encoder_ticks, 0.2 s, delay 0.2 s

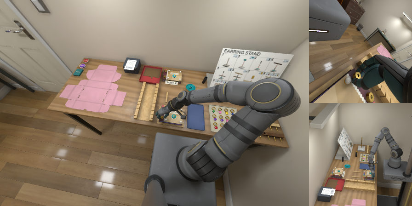R joints 44 41 58 135 8 25 -102, 294 167 43, -1 1 -100, -24 97 1, 15, tips 12 25 104, 18 53 105, 3 51 105. Torso joints 554. Base. Head 9 60. Camera 5 170 709, 50 8 -86, 16 -99 0
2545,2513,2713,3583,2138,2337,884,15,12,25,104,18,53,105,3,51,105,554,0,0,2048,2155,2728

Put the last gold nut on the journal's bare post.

2371,2602,2673,3390,1928,2666,709,22,13,20,104,18,58,106,3,56,105,554,0,0,2048,2155,2727
